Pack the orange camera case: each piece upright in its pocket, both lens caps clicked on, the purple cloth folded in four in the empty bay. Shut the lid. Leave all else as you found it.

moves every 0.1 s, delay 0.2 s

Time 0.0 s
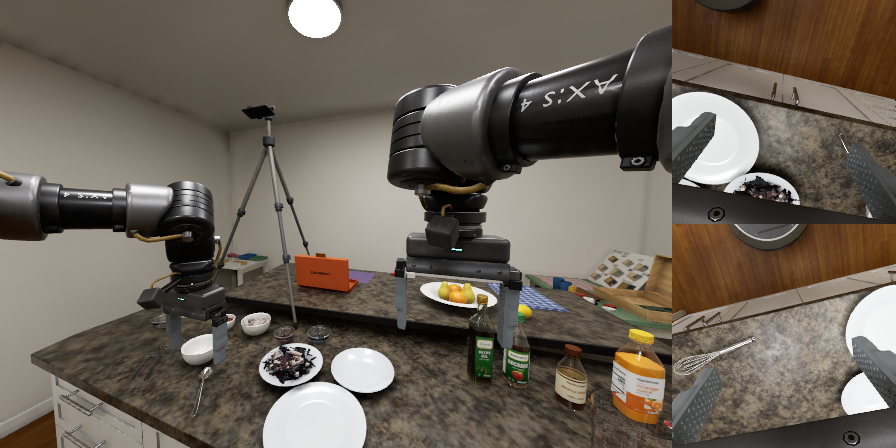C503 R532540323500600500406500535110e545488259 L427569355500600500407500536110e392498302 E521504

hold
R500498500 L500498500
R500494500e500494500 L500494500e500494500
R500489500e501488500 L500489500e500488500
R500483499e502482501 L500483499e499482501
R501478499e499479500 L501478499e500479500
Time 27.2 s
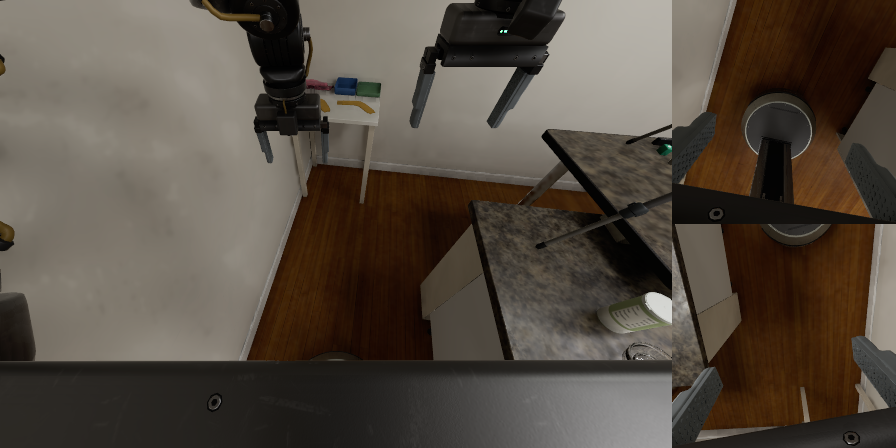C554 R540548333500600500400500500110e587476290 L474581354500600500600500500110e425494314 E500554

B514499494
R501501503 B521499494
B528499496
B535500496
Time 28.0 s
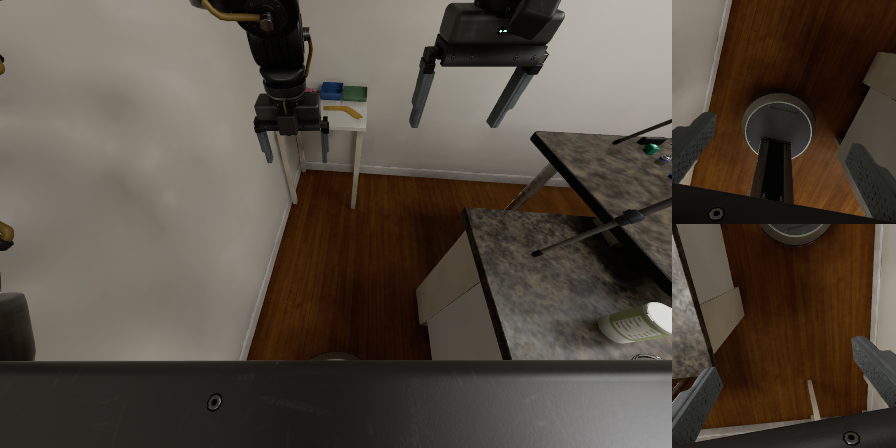C554 R540548334500600500400500500110e587476289 L474581354500600500600500500110e425494312 E500554

B560500486
B564500484
B566500482
B567500481
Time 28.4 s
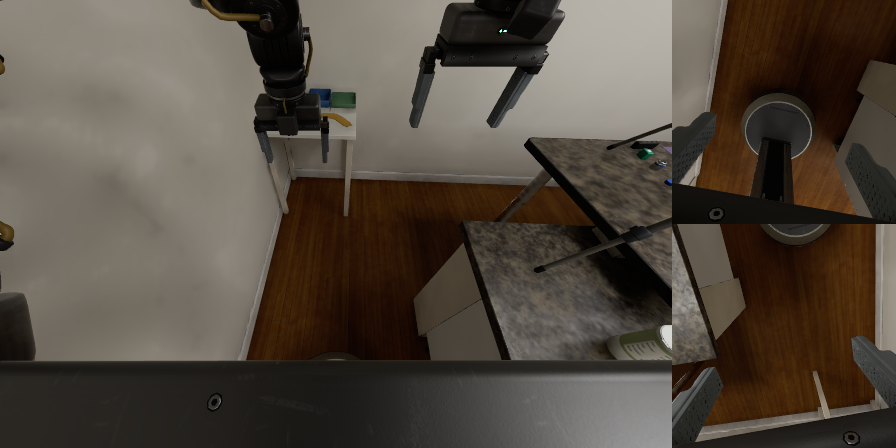C553 R540548334500600500400500500110e587476289 L474580354500600500600500500110e425495312 E500554

B569500479
B569500478
B568500477
B566500477
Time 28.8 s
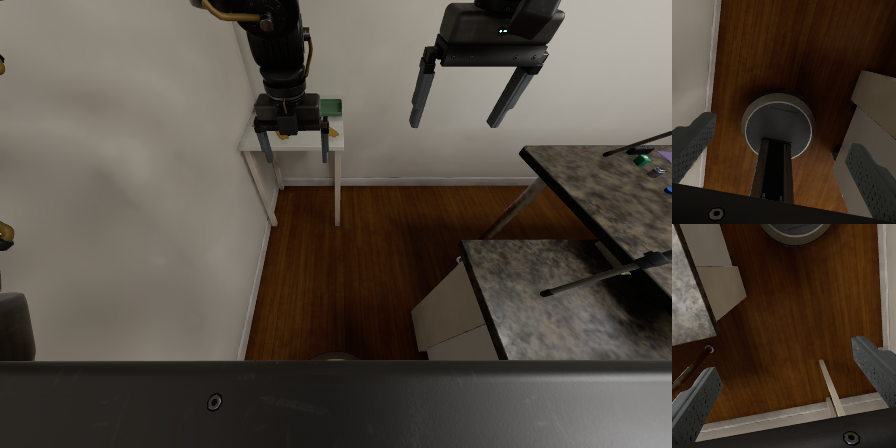C554 R540548334500600500400500500110e587476287 L474581354500600500600500500110e425494311 E500554

B565499477
R501500498 B563499477
B560499479
B555500482
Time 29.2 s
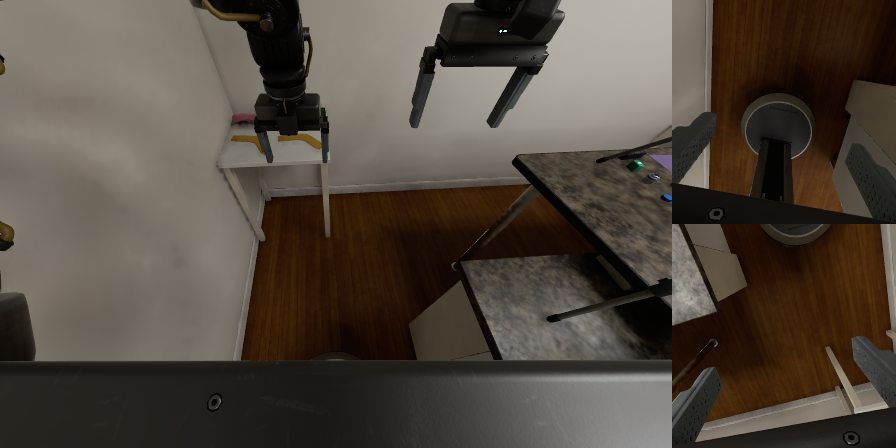C554 R540548334500600500400500500110e587476288 L474581354500600500600500500110e425494310 E500554

R499499498 B551500483
B545500484
B540500484
B534500487
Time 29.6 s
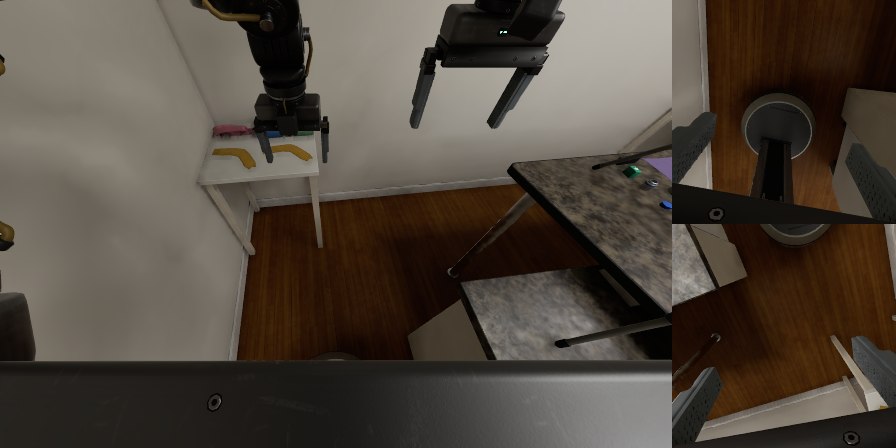C554 R540548333500600500400500500110e587476288 L474581353500600500600500500110e425494311 E500554

B527500490
B521500493
B514500495
hold
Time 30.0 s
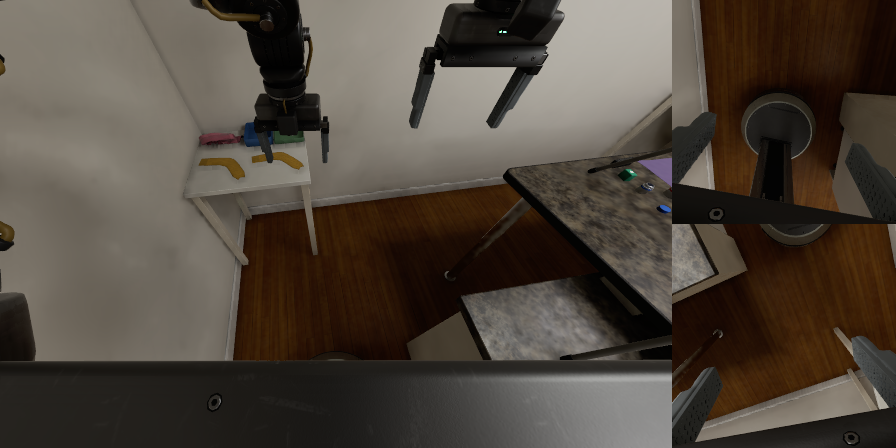C554 R540548333500600500400500500110e587476289 L474581353500600500600500500110e425494313 E500554

hold
hold
hold
hold
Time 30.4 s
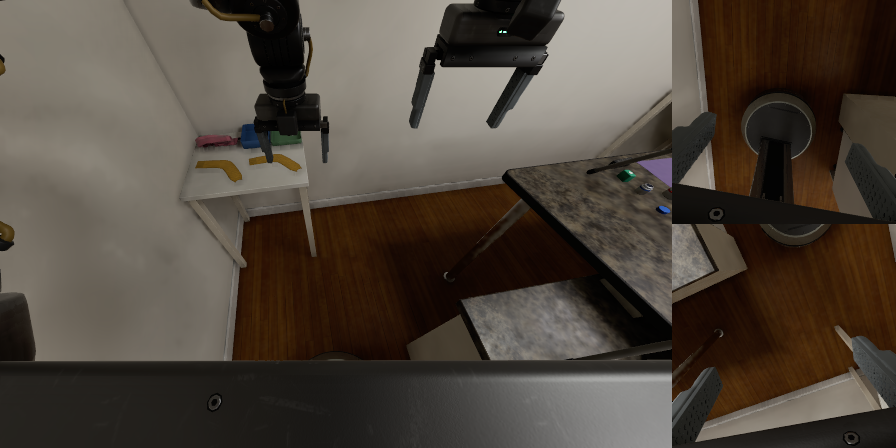C554 R540548333500600500400500500110e588476290 L474581354500600500600500500110e425494315 E500554

hold
hold
hold
hold
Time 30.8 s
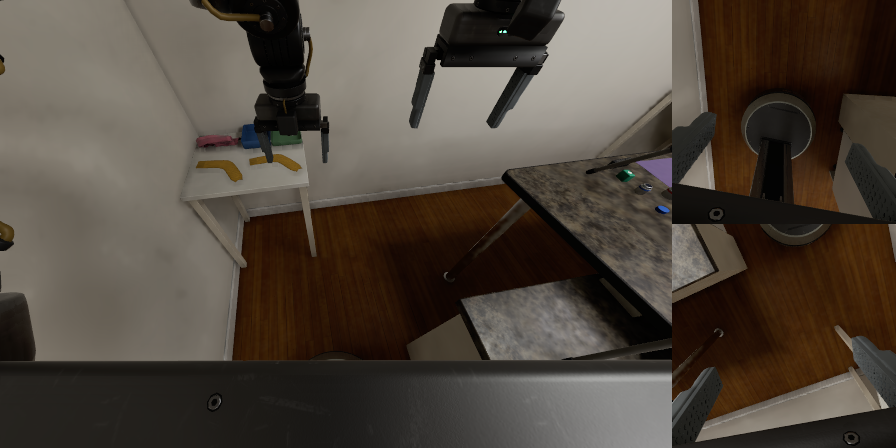C554 R540548333500600500400500500110e588476290 L474581354500600500600500500110e425494315 E500554

hold
hold
hold
B504500500
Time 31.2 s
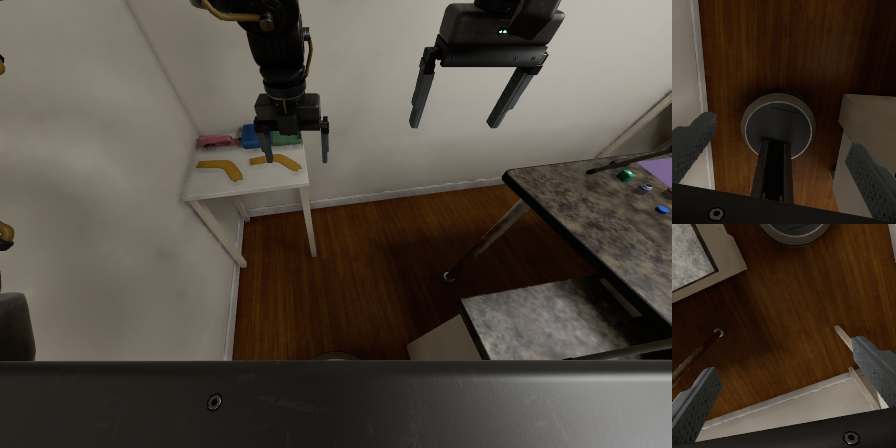C554 R540548334500600500400500500110e588476291 L474581354500600500600500500110e425494315 E500554

B514500499
B526500497
B537500495
B547500494
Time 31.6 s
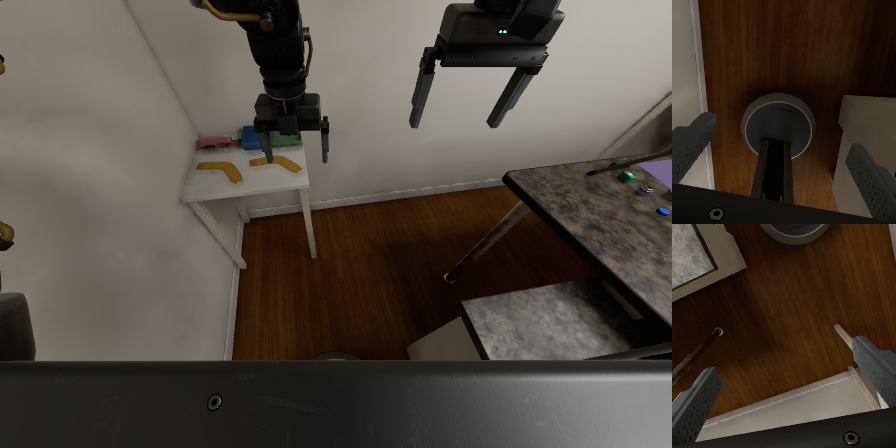C553 R540547334500600501400500500110e588476291 L474580354500600500600500500110e425495315 E500554

B555500493
B559499493
B560499492
B560499494
